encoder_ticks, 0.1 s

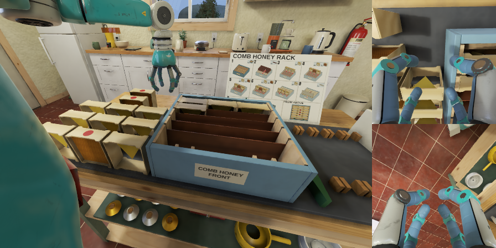R joints 53 100 -69 129 87 -68 21, 316 -424 213, 2 -2 -100, 92 38 1, 22, tips 0 -18 123, 18 0 123, 0 18 123, -18 0 123. L joints 39 74 -40 88 -99 86 7, 449 492 176, 0 -1 -100, 98 -21 0, 63, tips 0 39 123, 38 0 123, 0 -37 123, -37 0 123. Torso joints 527. Base. Head 46 34. Camera 138 63 359, 58 59 -56, 72 -70 0
2653,3187,1264,3517,3043,1270,2291,22,0,-18,123,18,0,123,0,18,123,-18,0,123,2487,2885,1588,3047,920,3028,2127,63,0,39,123,38,0,123,0,-37,123,-37,0,123,527,0,0,2048,2569,2439

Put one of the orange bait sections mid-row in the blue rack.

2653,3187,1264,3517,3043,1270,2291,22,0,-18,123,19,0,123,0,18,123,-18,0,124,2465,2917,1599,2973,945,3008,2031,69,0,41,123,41,0,123,0,-41,123,-41,0,123,527,0,0,2048,2568,2439
